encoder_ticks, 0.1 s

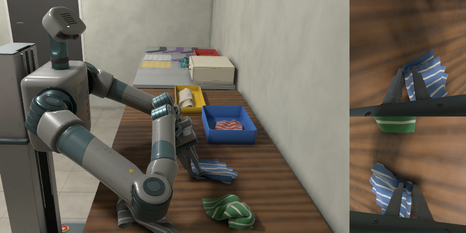R joints 66 36 -67 133 -128 104 173, 558 -135 26, 47 6 -88, -88 2 -47, 22. L joints 62 11 -66 122 -138 116 173, 555 -26 22, 47 -7 -88, 88 -2 47, 22. Torso joints 568. Base. Camera 449 -1204 676, 2 93 -37, 100 -2 2
2804,2461,1291,3561,597,3235,4019,22,2755,2175,1302,3433,477,3367,4016,22,568,0,0,2048

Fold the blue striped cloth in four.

2811,2460,1294,3559,610,3237,4011,22,2760,2176,1309,3432,491,3367,4008,22,568,0,0,2048
